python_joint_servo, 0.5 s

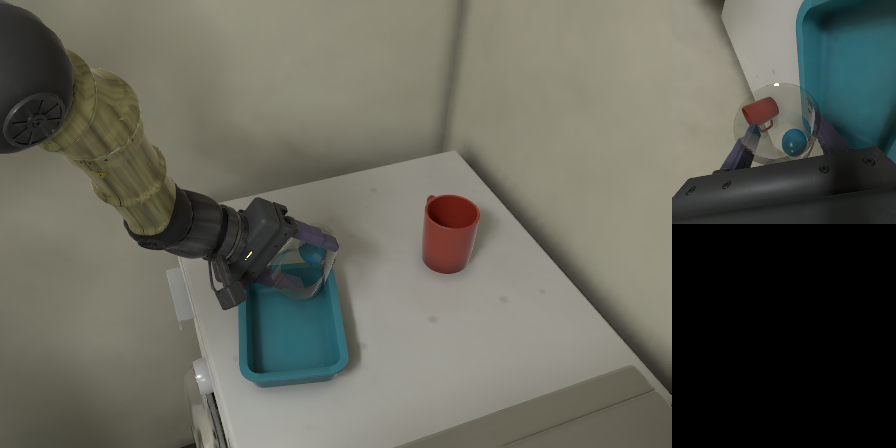R joints 27 59 22 102 50 -49 57, 665 -231 110, 55 -57 -61, -38 47 -79, 70. Torso joints 778. Camera 126 -511 719, 68 31 -66, 42 -91 0
arm.servo_j([0.479, 1.027, 0.382, 1.785, 0.875, -0.849, 0.997])
arm.gripper.move(0.070)
torso.move(0.778)

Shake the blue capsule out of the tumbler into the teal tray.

arm.servo_j([0.512, 1.054, 0.430, 1.779, 0.853, -0.881, 1.143])
arm.gripper.move(0.060)
